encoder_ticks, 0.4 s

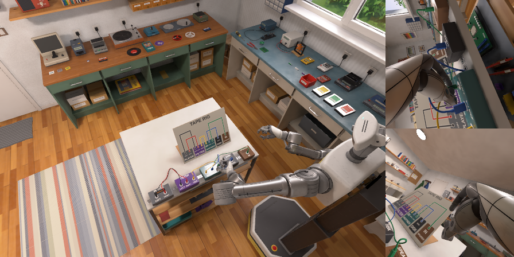R joints 8 17 -47 124 -20 -31 38, 525 50 201, 60 53 -59, 49 34 80, 14, tips 16 29 122, 17 73 124, 7 47 80, -11 44 71. L joints 58 78 -122 112 -56 -54 75, 536 382 58, 76 43 -48, -49 87 2, 0, tips 18 -39 123, 19 -59 124, 7 -48 68, -11 -47 61. Torso joints 801. Base. Camera 20 886 1408, 53 -31 -79, -52 -85 -2
2144,2241,1511,3458,1821,1698,2481,14,16,29,122,17,73,124,7,47,80,-11,44,71,2708,2941,666,3327,1409,1430,2903,0,18,-39,123,19,-59,124,7,-48,68,-11,-47,61,801,0,0,2048

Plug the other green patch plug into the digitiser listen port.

2146,2240,1511,3456,1822,1697,2481,14,16,30,122,18,73,124,7,47,80,-11,43,71,2699,2933,668,3313,1404,1429,2911,0,21,-64,110,25,-37,109,7,-49,68,-11,-46,60,800,0,0,2048
